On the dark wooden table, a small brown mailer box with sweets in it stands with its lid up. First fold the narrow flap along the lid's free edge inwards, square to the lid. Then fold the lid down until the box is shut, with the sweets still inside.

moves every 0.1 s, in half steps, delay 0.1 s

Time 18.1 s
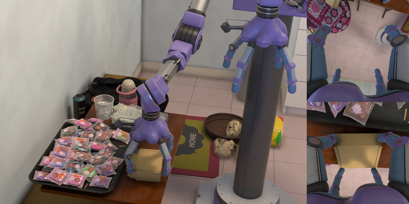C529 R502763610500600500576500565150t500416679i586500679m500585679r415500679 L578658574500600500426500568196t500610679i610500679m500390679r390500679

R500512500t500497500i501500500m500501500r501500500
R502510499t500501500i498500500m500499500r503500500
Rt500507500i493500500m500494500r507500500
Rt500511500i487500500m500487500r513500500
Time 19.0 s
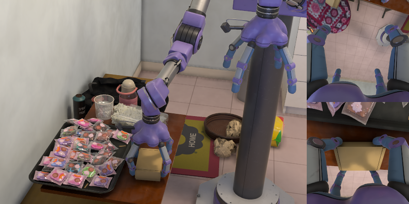C529 R502766610500600500576500565126t500426679i573499679m499572679r429502679 L578658574500600500426500568196t500610679i610500679m500390679r390500679

Rt500502500i498502500m502497500r503496500
Rt500502500i499503500m502498500r502496500
Rt500501500m502499500r501497500
Ri500502500m502500500
Rt500501500i500501500m501500500r501499500
Rt500501500i499500500m500499500r501500500
Rt500498500i502500500m500502500r498500500
Rt500495500i504500500m500504500r496499500
Rt500493500i507501500m501508500r491499500
Rt500495500r492499500
Rt500499500i503501500m501504500r495499500
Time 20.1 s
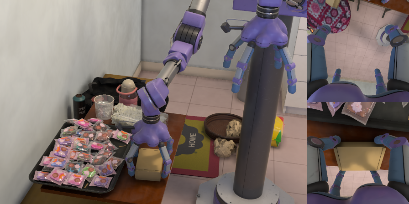C529 R502766610500600500576500565140t500419679i579499679m499579679r422501679 L578658574500600500426500568196t500610679i610500679m500390679r390500679

Rr499499500
R500494500t500490500i511500500m501511500r489499500
R500484500t500485500i517500500m501517500r483499500
R500466500t500485500
R500444500t500491499
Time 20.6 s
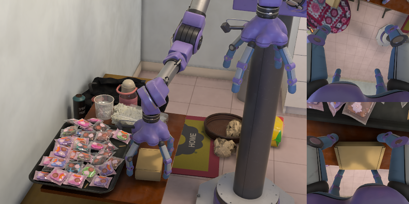C529 R502764610500600500576500565161t500409679i590500679m500590680r409500679 L578658574500600500426500568196t500610679i610500679m500390679r390500679

R500428500
R500422500t500499500
R500422500t500501501
R499422498t500502501
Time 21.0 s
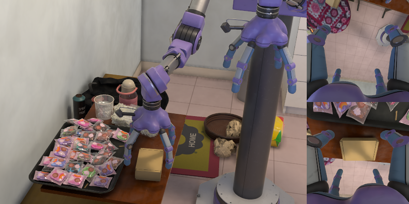C529 R502751610500600500576500565177t500401679i597500679m500597679r403500679 L578658574500600500426500568196t500610679i610500679m500390679r390500679

R499434498t500501500
R497454500
R498476501
R500490500
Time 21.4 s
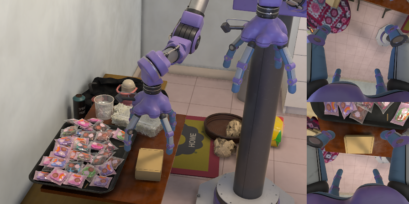C529 R502737610500600500576500565176t500402679i597500679m500597679r402500679 L579658574500600500426500567196t500610679i610500679m500390679r390500679

hold
hold
hold
hold
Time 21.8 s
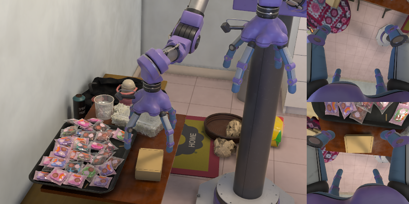C529 R502736610500600500576500565176t500402679i597500679m500597679r403500679 L578658574500600500426500567196t500610679i610500679m500390679r390500679

hold
hold
hold
hold
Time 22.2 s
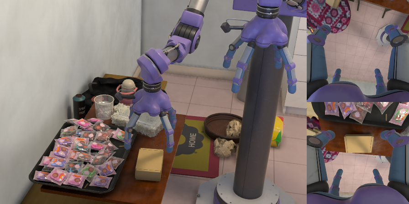C529 R502736610500600500576500565176t500402679i597500679m500597679r403500679 L578658574500600500426500568196t500610679i610500679m500390679r390500679

hold
hold
hold
hold
